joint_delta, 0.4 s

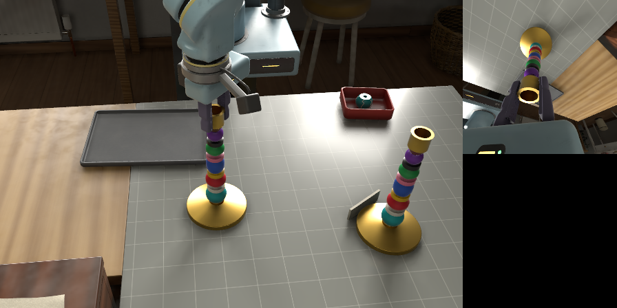R joints -5 54 -31 45 -7 104 85, 726 -67 210, 0 1 -100, 72 -69 0, 29. Torso joints 449. Camera 1293 -91 656, -74 8 -67, 10 100 0

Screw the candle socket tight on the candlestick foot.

R460498395554577498964471
